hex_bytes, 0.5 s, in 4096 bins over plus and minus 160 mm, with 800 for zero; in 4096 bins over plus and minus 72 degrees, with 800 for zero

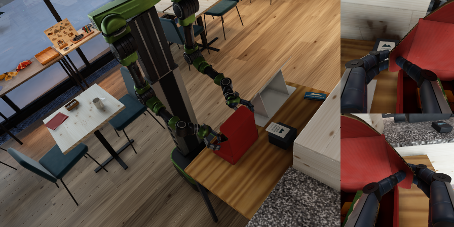R -56 1095 852, 66 35 -67, -71 0 -70, 0, tips 0 7 141, 12 22 145, -12 27 146. L 144 1097 1040, 63 36 -68, -73 0 -68, 10, tips 0 5 145, 12 -21 146, -12 -22 146. Base. Camera 2102, -21 66 72, 95 30 0

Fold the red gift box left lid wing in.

7E076F7B77A67F9824FFF8008008008008008008008008007E288D7BF81E806801F4280080080080084880D8007EE804800800800
